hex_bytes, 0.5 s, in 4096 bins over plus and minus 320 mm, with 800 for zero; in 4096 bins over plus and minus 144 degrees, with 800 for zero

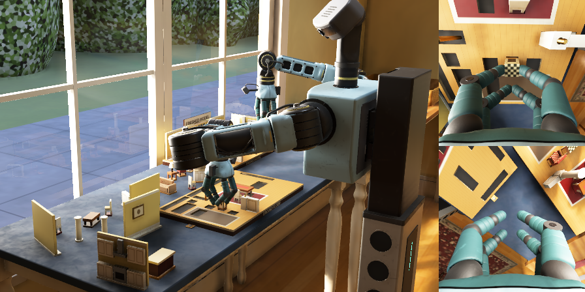R 175 470 2073, 0 100 0, -24 0 97, 16, tips 19 -17 131, 19 16 131, -19 16 131, -19 -17 131. L 7 630 1653, 0 100 0, 85 0 -53, 17, tips 19 17 130, 19 -16 130, -19 -6 127, -19 6 127. Base. Camera 671, 0 27 96, 100 -1 0

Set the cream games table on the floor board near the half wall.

800800800800800800D9180080080080080080080080080080080080080180181A800803800FB8800800800800800800800800800800800800800800800
